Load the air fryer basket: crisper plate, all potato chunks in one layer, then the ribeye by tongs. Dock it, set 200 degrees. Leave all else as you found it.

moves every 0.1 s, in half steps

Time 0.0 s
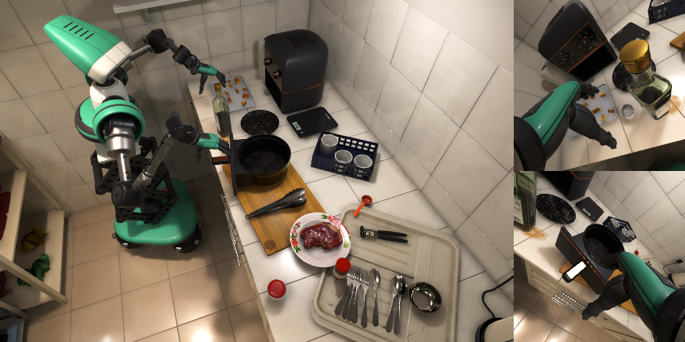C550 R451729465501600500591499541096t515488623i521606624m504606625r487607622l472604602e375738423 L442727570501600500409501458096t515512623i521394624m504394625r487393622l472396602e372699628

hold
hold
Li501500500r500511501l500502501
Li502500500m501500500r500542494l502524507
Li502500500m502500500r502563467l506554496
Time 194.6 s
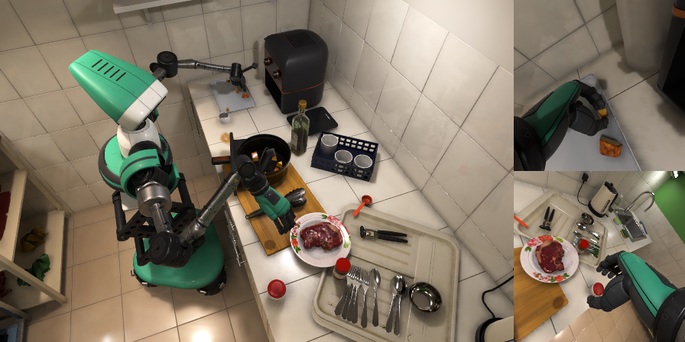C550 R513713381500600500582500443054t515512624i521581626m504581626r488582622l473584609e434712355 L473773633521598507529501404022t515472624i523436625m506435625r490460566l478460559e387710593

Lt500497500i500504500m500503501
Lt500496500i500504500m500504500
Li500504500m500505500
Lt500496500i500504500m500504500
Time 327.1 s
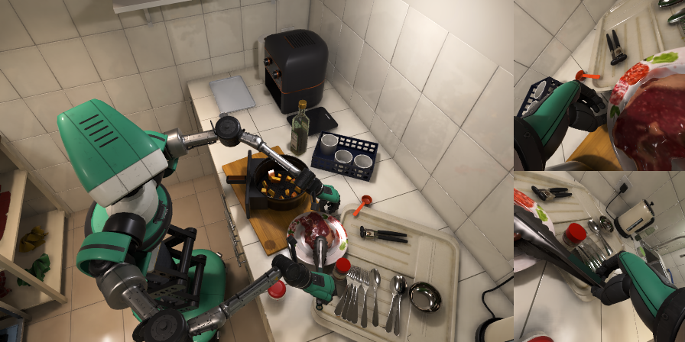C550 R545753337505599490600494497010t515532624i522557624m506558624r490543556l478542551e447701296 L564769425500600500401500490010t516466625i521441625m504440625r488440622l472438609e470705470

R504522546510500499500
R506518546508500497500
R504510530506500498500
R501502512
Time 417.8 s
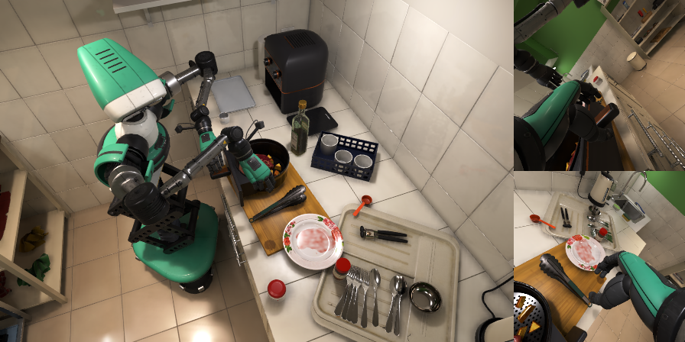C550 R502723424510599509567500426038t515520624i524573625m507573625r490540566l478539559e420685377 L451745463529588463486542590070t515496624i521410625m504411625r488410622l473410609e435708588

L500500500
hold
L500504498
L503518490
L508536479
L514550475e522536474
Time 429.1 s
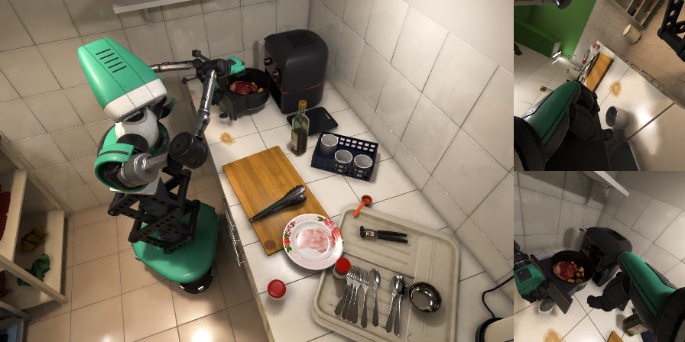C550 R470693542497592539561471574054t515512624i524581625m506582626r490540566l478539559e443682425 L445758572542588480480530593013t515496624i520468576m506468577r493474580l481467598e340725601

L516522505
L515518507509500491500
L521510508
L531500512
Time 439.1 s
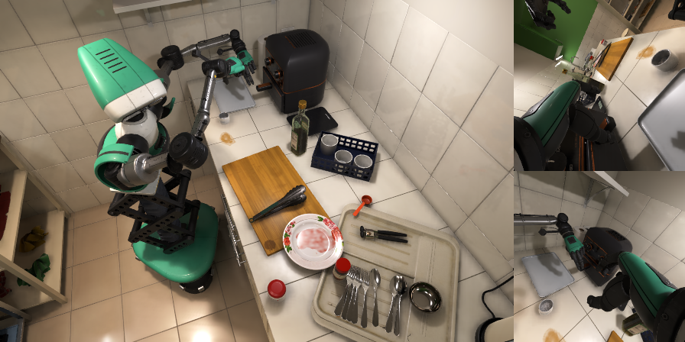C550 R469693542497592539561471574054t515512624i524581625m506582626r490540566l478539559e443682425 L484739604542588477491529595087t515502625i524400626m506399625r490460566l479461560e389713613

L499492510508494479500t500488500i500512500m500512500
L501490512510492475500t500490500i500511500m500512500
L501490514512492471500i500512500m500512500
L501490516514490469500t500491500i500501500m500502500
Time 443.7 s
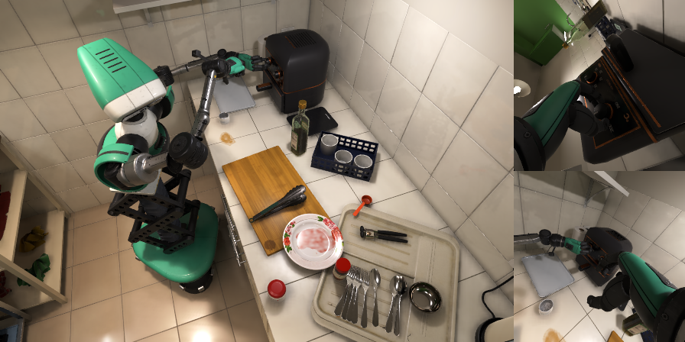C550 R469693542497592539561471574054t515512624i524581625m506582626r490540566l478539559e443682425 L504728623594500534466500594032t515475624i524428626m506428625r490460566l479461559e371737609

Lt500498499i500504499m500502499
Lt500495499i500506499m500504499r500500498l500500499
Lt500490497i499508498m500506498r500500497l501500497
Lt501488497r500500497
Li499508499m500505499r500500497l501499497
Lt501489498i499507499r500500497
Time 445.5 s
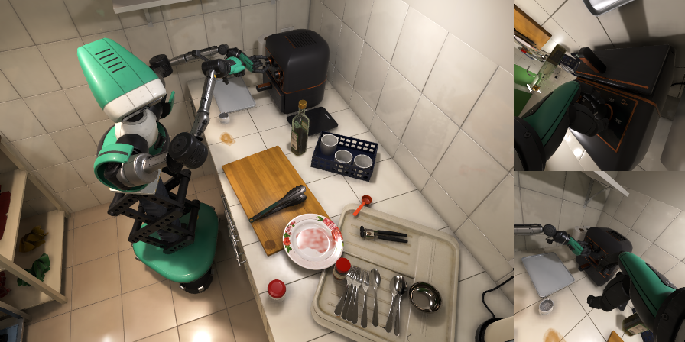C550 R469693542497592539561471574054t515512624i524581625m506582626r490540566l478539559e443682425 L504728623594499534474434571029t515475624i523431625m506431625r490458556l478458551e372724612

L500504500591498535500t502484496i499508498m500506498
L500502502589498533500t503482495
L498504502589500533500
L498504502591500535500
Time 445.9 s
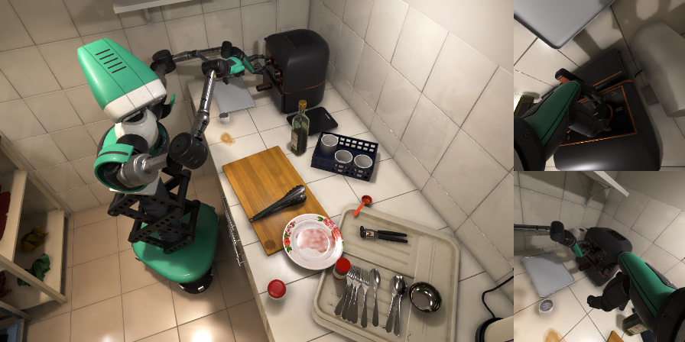C550 R469693542497592539561471574054t515512624i524581625m506582626r490540566l478539559e443682425 L504728623594499533494401513028t515475624i523432625m506431625r490457556l478459551e377719613

L498504502591498535500
L498504504591498533500
L498504504591498533500
L498504504591498533500
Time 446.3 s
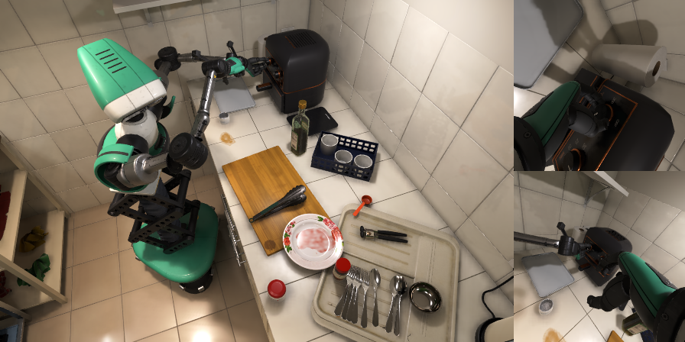C550 R469693542497592539561471574054t515512624i524581625m506582626r490540566l478539559e443682425 L504727623594499534518416449028t515475624i523432625m506431625r490457556l478459551e385715613

L498504504585498531500
L498504504554498520500
hold
hold
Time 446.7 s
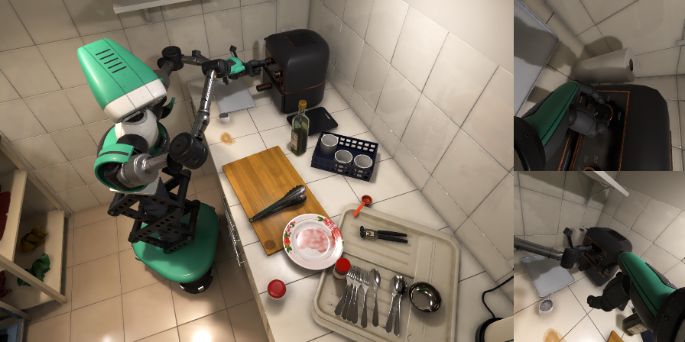C550 R469693542497592539561471574054t515512624i524581625m506582626r490540566l478539559e443682425 L504728623594499534527439425028t516475624i523432625m506431625r490457556l478459551e389714613

hold
Lt501491498i500504499m500502499
Lt500499500i500501500m500501500
Lt500501500i500499500m500499500
Lt500501500i500498500m500498500
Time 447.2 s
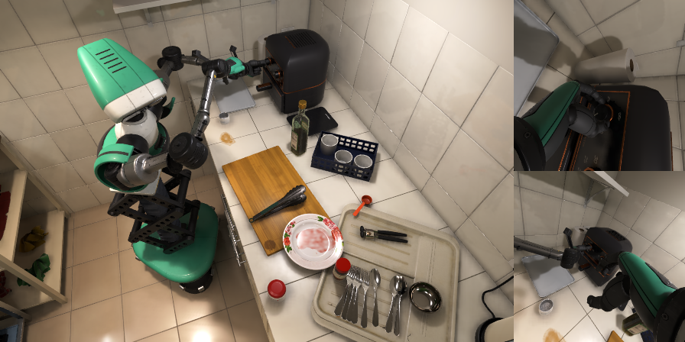C550 R469693542497592539561471574054t515512624i524581625m506582626r490540566l478539559e443682425 L504728623594500534527439426031t515477625i524431625m506431625r490457556l478459551e389714613

Lt500501500i500497500m500497500
Lt500501500i500497500m500497500
Lt500507499i500492500m500492500r500501504l501501503
Lt500511499i500489500m500489500l500501503
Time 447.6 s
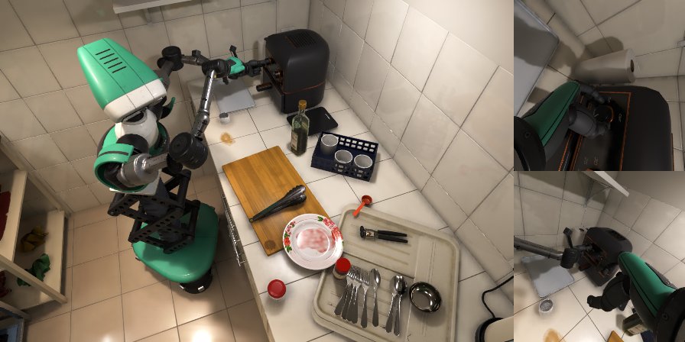C550 R469693542497592539561471574054t515512624i524581625m506582626r490540566l478539559e443682425 L504728623594500535527439426037t515480625i524428625m506428625r490457556l478459551e389714613

Lr500503504l501502506
Lt500504500r500501505l500501504
Li500499500r500501505l500500502
Lr500500504l500500502
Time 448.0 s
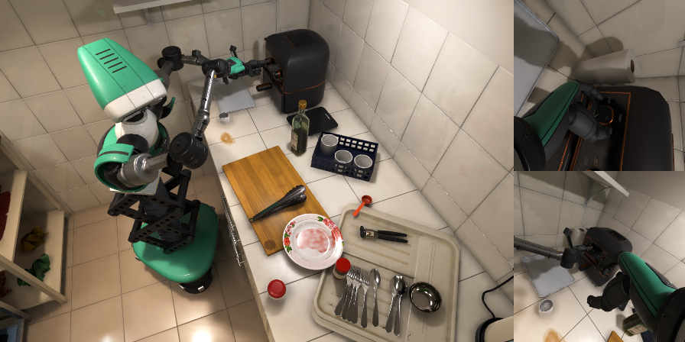C550 R469693542497592539561471574054t515512624i524581625m506582626r490540566l478539559e443682425 L504728623594500535527438426057t515490624i524418625m506418625r490460563l478460557e389714613

Ll501501502
Lr500500502l501501502
Lt500499500r500500501
Ll500500501
hold
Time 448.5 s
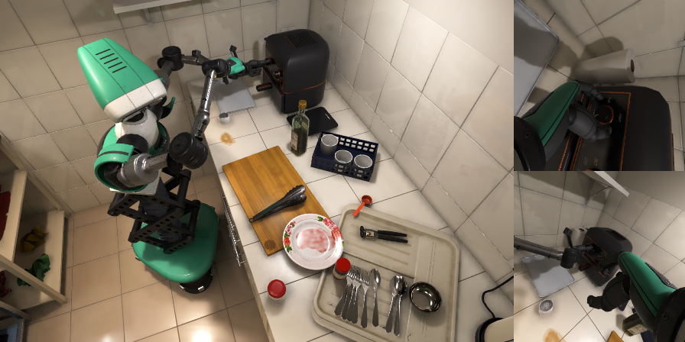C550 R469693542497592539561471574054t515512624i524581625m506582626r490540566l478539559e443682425 L504728623594500535527438426056t515489624i524418625m506418625r490460566l479461559e389714613

hold
L500498500481500493500
L500500500444500480500
L498500500419500470500
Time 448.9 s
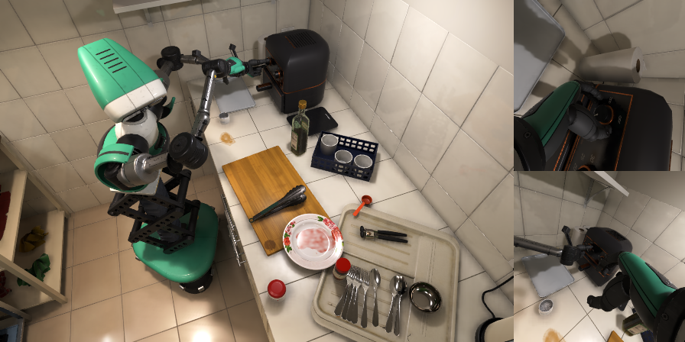C550 R469693542497592539561471574054t515512624i524581625m506582626r490540566l478539559e443682425 L504728623594500535523425438056t515489624i524418625m506418625r490460566l478461559e388714613

L498498500409500469500
Re500498500 L498498500409500469500e464518501
L500498500409500467500
L502498498409500467500
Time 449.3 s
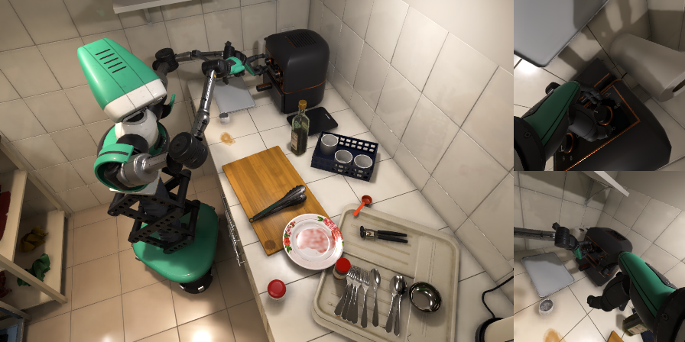C550 R469693542497592539561471574054t515512624i524581625m506582626r490540566l478539559e443682425 L504728623594500535501400498056t515489624i524418625m506418625r490460566l478461559e380717613

L500500500407502467500
L500498500407502467500e470526496
L498498500409500467500
L500498498409500467500
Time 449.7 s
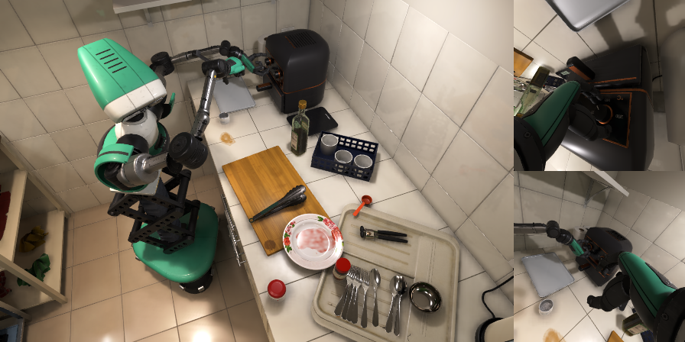C550 R469693542497592539561471574054t515512624i524581625m506582626r490540566l478539559e443682425 L504728623594501535478423560056t515489624i524418625m506418625r490460566l478461559e374722613

L500498500409502467500e483538493
L498498502409500465500
L498498502409500465500
L500500502430500474500
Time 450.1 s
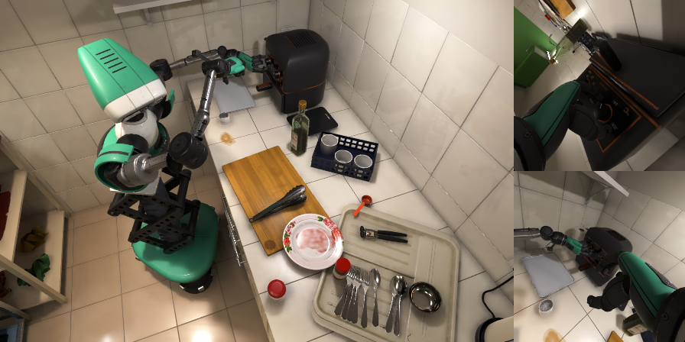C550 R469693542497592539561471574054t515512624i524581625m506582626r490540566l478539559e443682425 L504728623594501535466484592056t515489624i524418625m506418625r490460566l478461559e371731611

L500498500465500485500
L500500498
hold
hold
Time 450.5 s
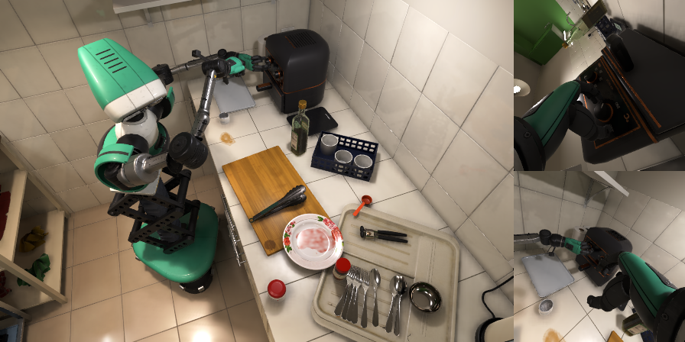C550 R469693542497592539561471574054t515512624i524581625m506582626r490540566l478539559e443682425 L504728623594500535465501594056t515489624i524418625m506418625r490460566l478461559e371735610

Lt500495500i500505500m500504500
hold
Lt500495500i500505500m500504500
Lt500496500i500505500m500504500
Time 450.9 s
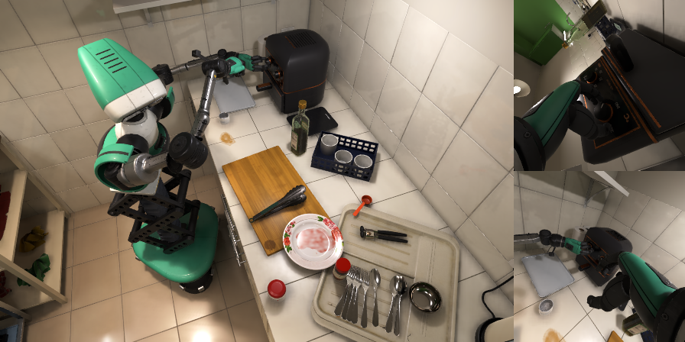C550 R469693542497592539561471574054t515512624i524581625m506582626r490540566l478539559e443682425 L504728623594500535465500594047t515484624i524423625m506421625r490460566l478461559e371735610

Lt500496500i500505500m500504500
Li500505500m500504500
Lt500497500i500505500m500504500
Lt500497500i500505500m500504500
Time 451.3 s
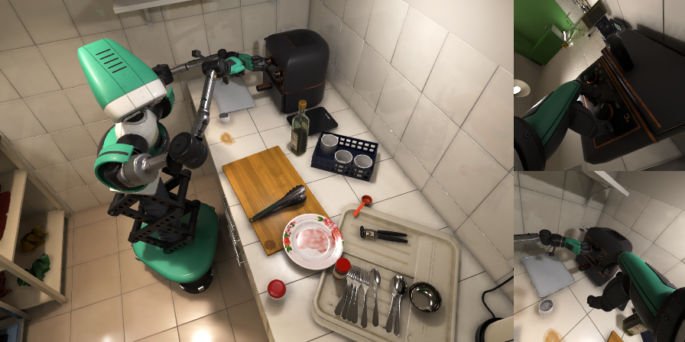C550 R469693542497592539561471574054t515512624i524581625m506582626r490540566l478539559e443682425 L504728623594500535465500594038t515480624i524429625m506426625r490460566l478461559e371735610

Lt500496500i500502500m500504500
Li500499500m500504501
Lt500496501i500499500m500504501
Lt500496500m501500500
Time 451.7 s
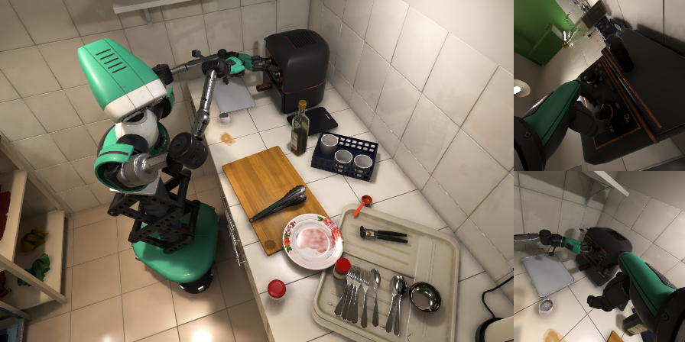C550 R469693542497592539561471574054t515512624i524581625m506582626r490540566l478539559e443682425 L504728623594500535465500594032t515476625i524429626m506430626r490460566l478461559e371735610

Lt499500500i500501500m500501500
Lt500494498i499505499m500505498r500500499l501500499
Lt501488497i499508498m500509497r500500497l501499498
Ll501499497
Li499506499m500507498r500500497
Li499505499r500500497l501500498
Lr500500497l500500498
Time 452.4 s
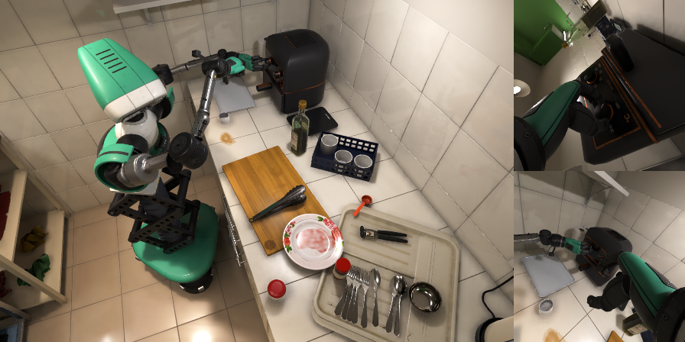C550 R469693542497592539561471574054t515512624i524581625m506582626r490540566l478539559e443682425 L504728623594500535465500594029t515475624i524431625m506431625r490460562l479460556e371735610

Lr500500497l500500498
hold
Lr500499497l500499498
hold
hold
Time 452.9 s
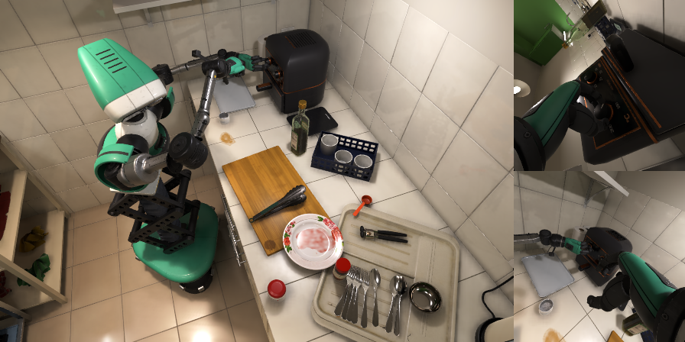C550 R469693542497592539561471574054t515512624i524581625m506582626r490540566l478539559e443682425 L504728623594500535465500594029t515475624i524431625m506431625r490459558l478459553e371735610

L498500500521500508500r500499498l500499498
L498502500558500521500
L500502500585502531500i499506499r500499499
L500502500593502535500r499498499e513446511
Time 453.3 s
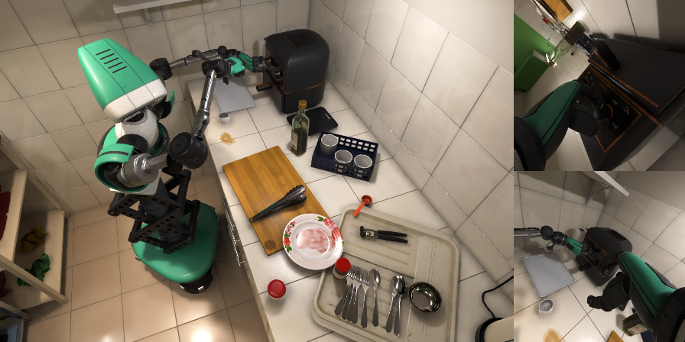C550 R469693542497592539561471574054t515512624i524581625m506582626r490540566l478539559e443682425 L504728623594500534468463587029t515475624i523431625m506431625r490458556l478459551e371727612

L500504500595500535500t502487497i500507499m500508498
L500504502595498535500t502484496m500508497
L500504502595498535500t503483495
L498504502595498535500
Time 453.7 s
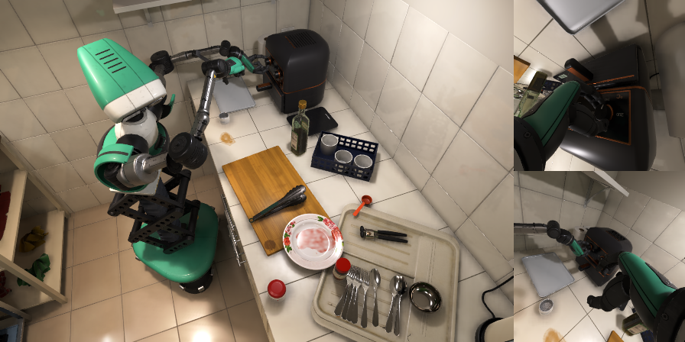C550 R469693542497592539561471574054t515512624i524581625m506582626r490540566l478539559e443682425 L504728623594499534485410541028t514476624i524432625m506432625r490457556l478458551e375719613

L498502504595500535500
L498502504593500535500
L498502504593498535500
L498502504595498535500
